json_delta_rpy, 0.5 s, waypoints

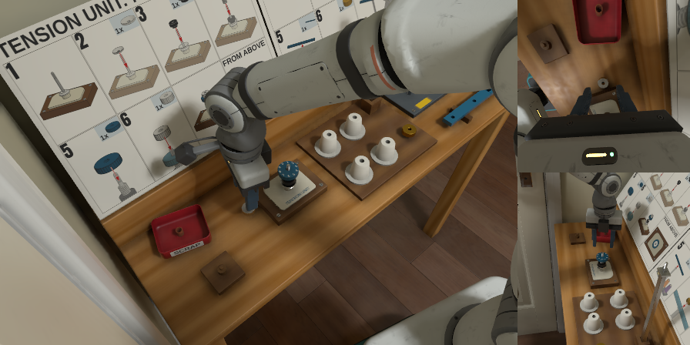R 456 262 64, 2 3 -100, 100 -1 2, 46. Camera 53 380 676, 56 -21 -80, -41 -91 -6

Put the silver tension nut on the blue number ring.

{"arm": {"position": {"x": -0.4, "y": -1.1, "z": -31.3}, "rotation": {"roll": -1.9, "pitch": 1.4, "yaw": 9.5}}}
